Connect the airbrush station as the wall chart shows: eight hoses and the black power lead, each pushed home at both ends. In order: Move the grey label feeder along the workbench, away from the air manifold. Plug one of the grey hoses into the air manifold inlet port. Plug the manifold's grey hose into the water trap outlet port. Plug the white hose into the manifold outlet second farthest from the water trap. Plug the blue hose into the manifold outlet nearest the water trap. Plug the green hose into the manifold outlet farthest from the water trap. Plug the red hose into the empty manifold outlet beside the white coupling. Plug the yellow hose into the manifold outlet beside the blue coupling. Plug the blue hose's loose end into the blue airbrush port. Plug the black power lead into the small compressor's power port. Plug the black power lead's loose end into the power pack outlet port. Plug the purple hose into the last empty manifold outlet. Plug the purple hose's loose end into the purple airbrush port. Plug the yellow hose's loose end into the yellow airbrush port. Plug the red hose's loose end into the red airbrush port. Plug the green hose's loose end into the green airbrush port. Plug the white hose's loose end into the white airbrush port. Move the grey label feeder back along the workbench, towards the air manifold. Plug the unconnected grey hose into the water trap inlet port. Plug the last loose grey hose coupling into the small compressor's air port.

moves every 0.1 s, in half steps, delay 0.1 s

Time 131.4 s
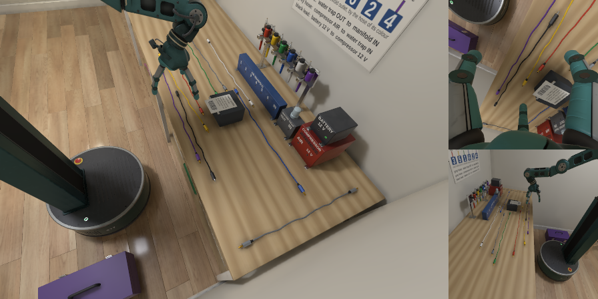C556 R471624402500600500590500544148t500416653i573542653m427542653e427542397

hold
R510496502501498494500t500506500i495497500m505497500
R528490506503496487500t500512500i490494500m510494500
R545482515505492478500t500511500i490494500m510494500
R561472525508486468500t500509500i491495500m509495500
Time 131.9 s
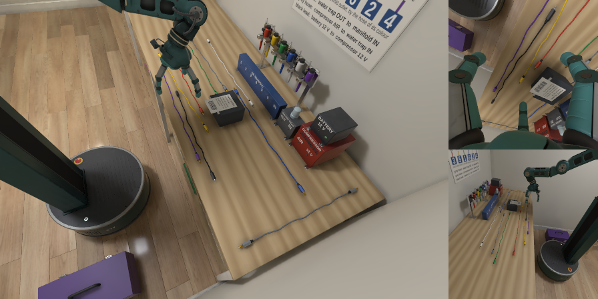C556 R475622403506600501589494546134t500425653i565538653m435538653e426543397

R557468544508472462500t500506500i491495500m509495500
R540464565507458461500t500505500i491495500m509495500
R505472586505446468500t500505500i491495500m509495500
R469484595499438477500t500507500i491495500m509495500
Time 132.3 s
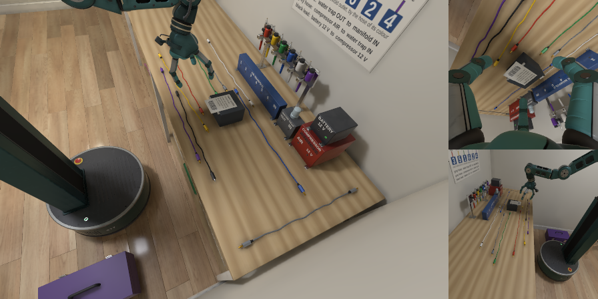C556 R486615414530595511571470564111t500433653i554531653m446531653e419550400

R440494598496434485500t500508500i490494500m510494500
R428498595492434491500t500508500i490494500m510494500
R421500593489438496500t500508500i490494500m510494500
R417502591487440497500t500508500i490494500m510494500
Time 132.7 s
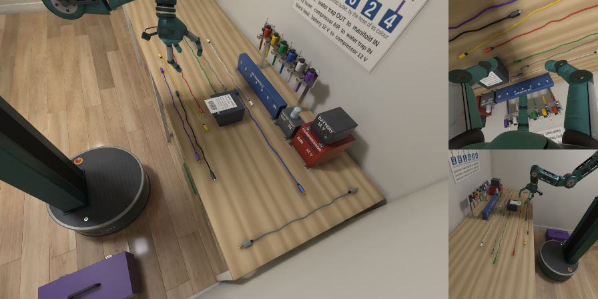C556 R473614435530593523530468590087t500443653i543525653m457525653e405561406

R414502588487440500500t500508500i489494500m511494500
R414504588486442501500t500509500i489494500m511494500
R414504588484442503500t500512500i489493500m511494500
R414504588483442501500t500512500i489493500m511493500
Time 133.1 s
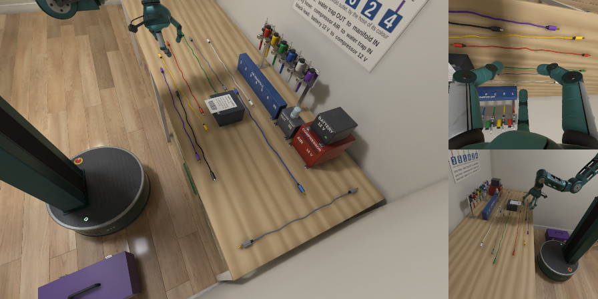C556 R455614453520595524490478597061t500454653i530517653m470517653e393565412

R416502581483446501500t500513499i495497499m505497499
R421502574484450500500t500513499i495497499m505497499
R430502562486456501500t500513500
R439502552487462500500t500504498i491495497m509495497
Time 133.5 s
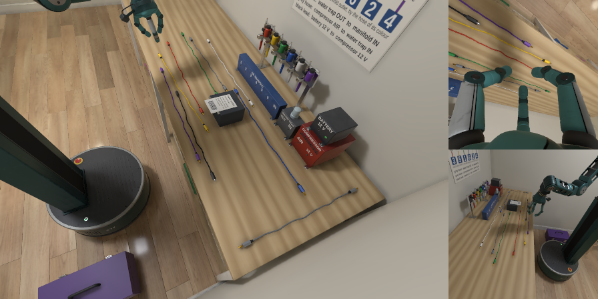C556 R437615470512598518453490588037t500470652i522513652m478513652e386565420

R450500540492470499500t500515493i476486487m524486487
R461500532494478499500t500502499i498499499m502499499
R474500519496486501500t500512497i491495495m509495495
Rt500495504i513507506m487507506
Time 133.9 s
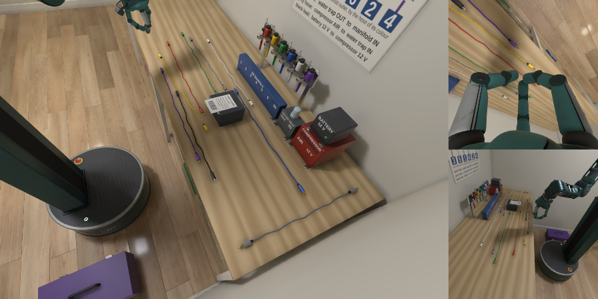C556 R427615478509599513437496577011t500480649i509505647m490506647e381564425

R498500501500498500500i510506505m490506505
hold
hold
B500500496
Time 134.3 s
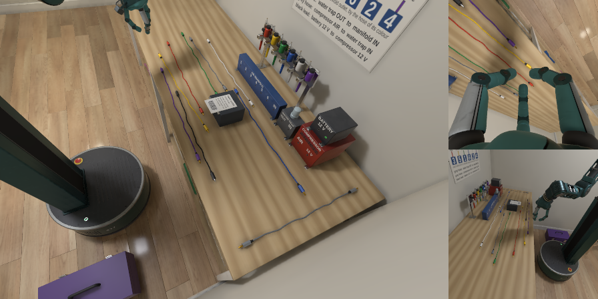C556 R427615478509599513435496576028t500477652i519511652m481511652e380563426

B500500486
B499500472
R503500497 B499500458
B499500447
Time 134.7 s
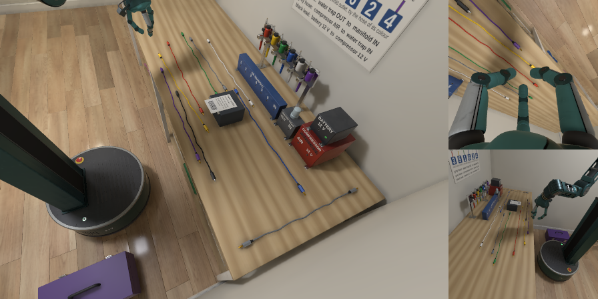C556 R432615473509599512439496579030t500477652i520511652m480512652e382563424

B498500437
R500500497 B498500429
B498500424
B498500422
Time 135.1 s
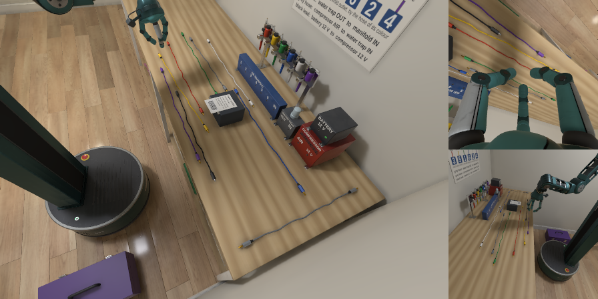C556 R448615454512599510455496589030t500477652i520511652m480512652e389564415

B498500423
B498500426
B498500432
B498500440
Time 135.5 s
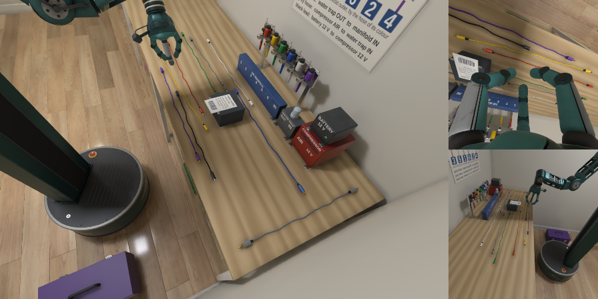C556 R462615428513599508476496597030t500477652i520511652m480512652e397564403

B499500450
B499500462
R500500503 B499500476
B500500490
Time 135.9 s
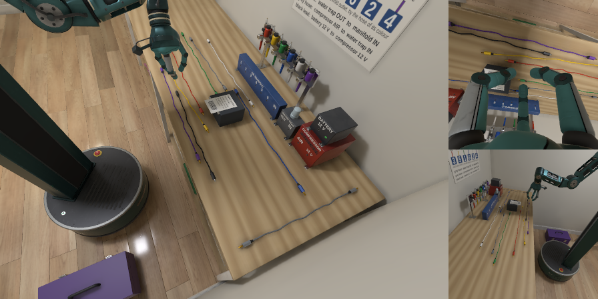C556 R468615410514599506489496599030t500477652i520511652m480512652e400564394

B507500500
R500500503 B519500504
B532500507
B544500508
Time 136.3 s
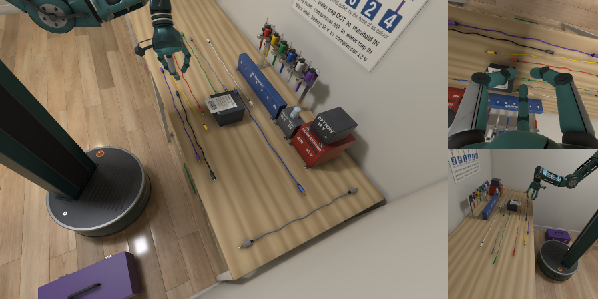C556 R472614410515599505490496599030t500477652i520511652m480512652e403564393

B553501510
B560501511
B564501511
B566501510
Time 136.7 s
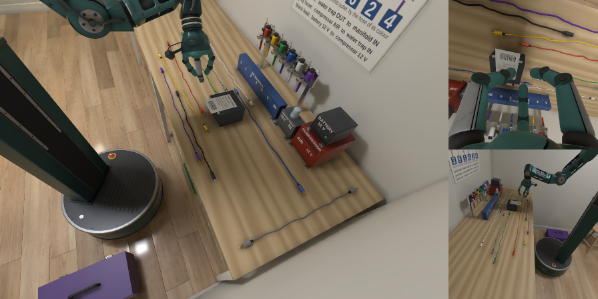C556 R494615410514599506487496599030t500477652i520511652m480512652e423564392

B564501510
B559501509
B551500508
B541500506
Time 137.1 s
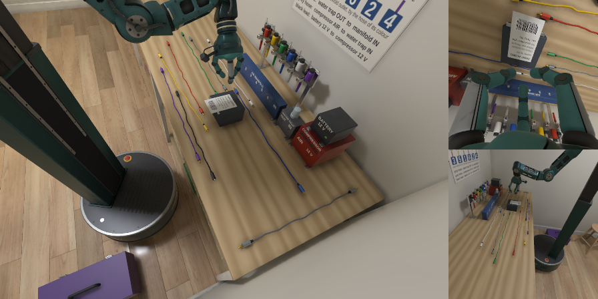C556 R519615412514599506484496599030t500477652i520511652m480512652e449564391

B528500505
B514500503
hold
hold
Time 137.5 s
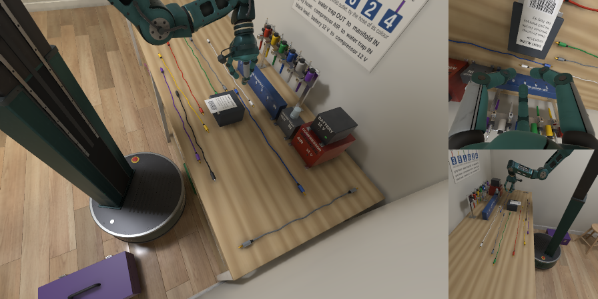C556 R529616412514599507483496598030t500477652i520511652m480512652e462563391

hold
hold
hold
hold
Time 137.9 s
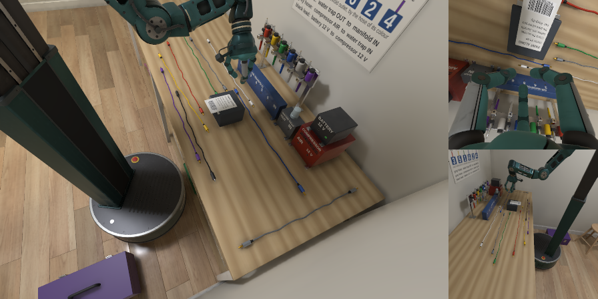C556 R528615412514599507483496598030t500477652i520511652m480512652e462564391

hold
hold
hold
hold
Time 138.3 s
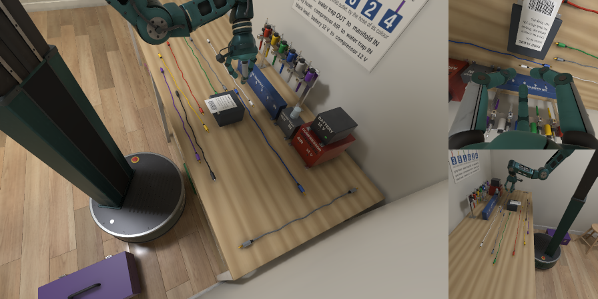C556 R528615412514599507483496598030t500477652i520511652m480512652e462564391

R504482502t500494500i506503500m495503500
R506470501t500489500i510506500m490506500
R496482498500502503500t500484500i514508500m486508500
R479512494498508507500t500483500i516509500m484509500
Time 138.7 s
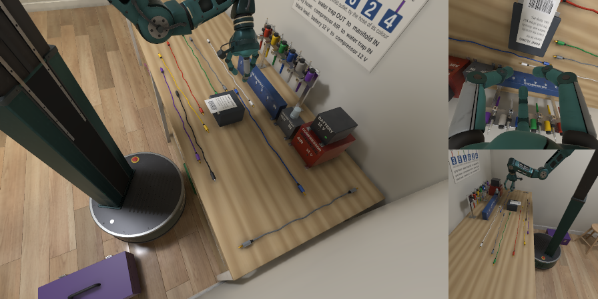C556 R529611412514599507483496598045t500469652i526515652m474515652e462563391

R467546491496514511500t500483500i516509500m484509500
R463568489496516514500t500483500i516509500m484509500
R466570489496516514500t500483500i516509500m484509500
R471560490494514512500t500482500i516509500m484509500
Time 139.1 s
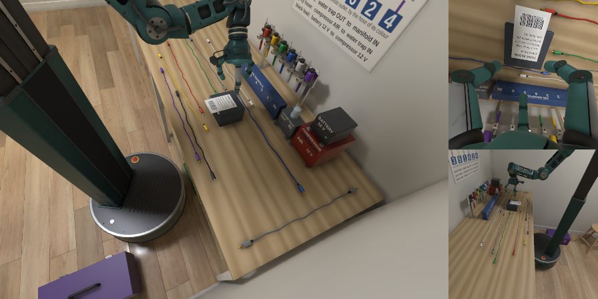C556 R522621410506600503493497600089t500447653i545526653m455526653e461564391

R478546492495510509500t500482500i516509500m484509500
R482532494498508507500t500485500i516509500m484509500
R489518496t500486500i515509499m485509499
hold
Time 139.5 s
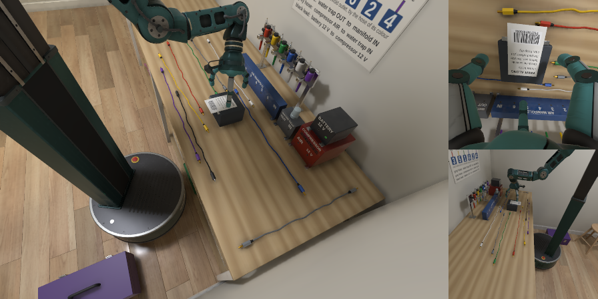C556 R517630409500600500500500600135t500425653i566538653m434538653e462563391

Rt500493500
Ri501501500m499501500
hold
R500502500
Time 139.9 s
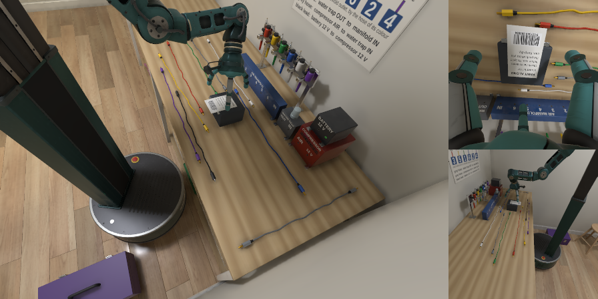C556 R517631408500600500500500600148t500415653i573542652m427542652e462563391

R500512500e501512502
R500522500e501522502
R500522500e500526500
R500510500
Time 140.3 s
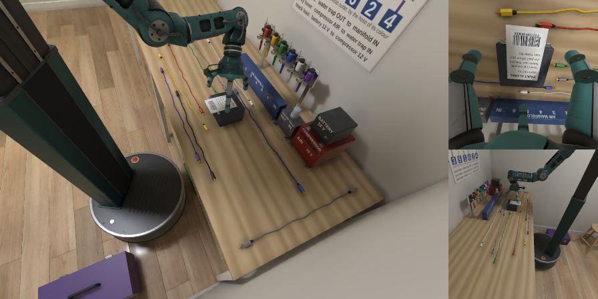C556 R517634408500600500500500600148t500415653i573542652m427542652e462565391

hold
hold
hold
hold
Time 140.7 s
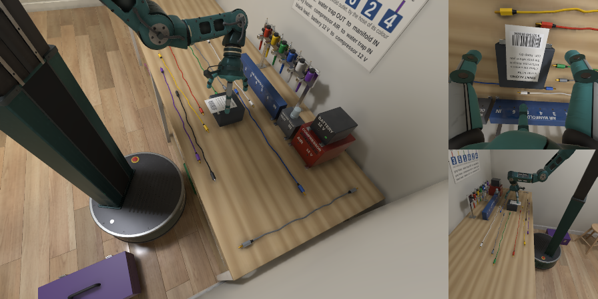C556 R517635408500600500500500600148t500415653i573542652m427542652e462567391

hold
Rt500496497i504502498m496502498
Rt500488493i511506494m489506494
Rt500481487i517510489m483510489
Rt500480485i518510487m482510487
hold
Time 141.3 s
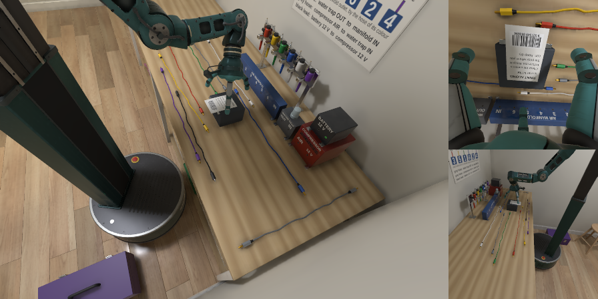C556 R517635408500600500500500600148t500404646i582548647m418548647e462567391

Rt500495495
hold
hold
R503500503t500506505i498499501m502499501
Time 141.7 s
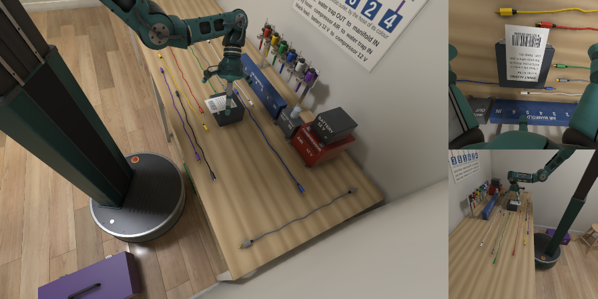C556 R517635408500600500500500600148t500392635i594554638m406554638e462567391

R505504506t500511509i492496505m508496505
R505520506t500512510i489494508m511494508
R503538503t500511508i490494507m510494507
R501542502t500508506i493496505m507496505
